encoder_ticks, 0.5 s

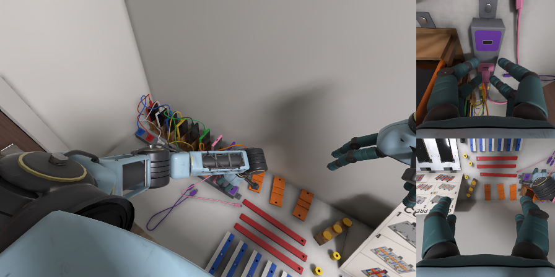R joints 94 36 -80 102 -84 101 157, 453 -110 427, 0 0 -100, 0 100 0, 112, tips 19 -66 131, 19 66 131, -19 66 131, -19 -66 131. L joints 36 19 -63 70 26 -95 47, 452 201 62, -4 40 -92, -100 -3 3, 29, tips 19 28 131, 19 -18 131, -19 -13 130, -19 15 131. Torso joints 878. Base. Camera 117 43 773, 52 36 -78, 57 -82 0
3118,2455,1133,3210,1088,3197,3836,112,19,-66,131,19,66,131,-19,66,131,-19,-66,131,2454,2263,1337,2840,2342,971,2579,29,19,28,131,19,-18,131,-19,-13,130,-19,15,131,878,0,0,2048

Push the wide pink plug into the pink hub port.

3118,2455,1133,3210,1088,3197,3836,112,19,-66,131,19,66,131,-19,66,131,-19,-66,131,2449,2266,1337,2835,2340,983,2577,30,19,28,131,19,-18,131,-19,-2,125,-19,2,125,878,0,0,2048
